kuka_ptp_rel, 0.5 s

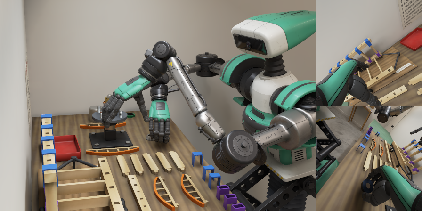R joints 65 86 -57 128 113 -61 -45, 382 -208 898, 1 2 -100, 18 98 2, 34, tips 15 22 124, 21 73 126, 3 70 125, -12 65 121, -28 68 110. L joints 86 22 -39 95 42 -111 41, 583 110 1094, 0 0 -100, -100 0 0, 96, tips 15 12 123, 21 -106 124, 4 -106 125, -13 -107 122, -28 -104 102. Torso joints 194. Base. Camera 819 1328 1541, -25 -92 -31, -97 25 2

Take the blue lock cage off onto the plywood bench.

R: PTP_REL {A1 -1.88, A2 -0.29, A3 -1.25, A4 -0.54, A5 -1.39, A6 2.00, A7 -1.41}
R: GRIP(19.1)
R: SET_middle({middle_x 0.6, middle_y 0.1, middle_z 1.1})
L: PTP_REL {A1 0.01, A2 -0.03, A3 -0.02, A4 -0.06, A5 -0.01, A6 0.02, A7 -0.02}
